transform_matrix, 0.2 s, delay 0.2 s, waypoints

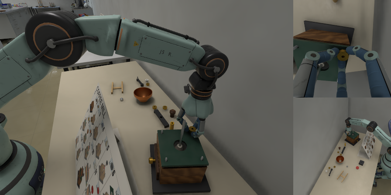R 601 -173 903, 0 0 -100, 75 -67 0, 19, tips 0 -16 146, 17 8 147, -15 8 146. Base. Camera 316 -458 1303, 30 76 -57, 93 -37 -1
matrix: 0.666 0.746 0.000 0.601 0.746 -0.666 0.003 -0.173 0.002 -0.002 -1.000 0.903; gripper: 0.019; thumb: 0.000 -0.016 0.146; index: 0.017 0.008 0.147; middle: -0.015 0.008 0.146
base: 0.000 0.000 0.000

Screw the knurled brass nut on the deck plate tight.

matrix: 0.998 -0.064 0.002 0.601 -0.064 -0.998 0.003 -0.175 0.002 -0.004 -1.000 0.903; gripper: 0.004; thumb: 0.000 -0.006 0.142; index: -0.001 0.004 0.139; middle: -0.004 0.001 0.140
base: 0.000 0.000 -0.001
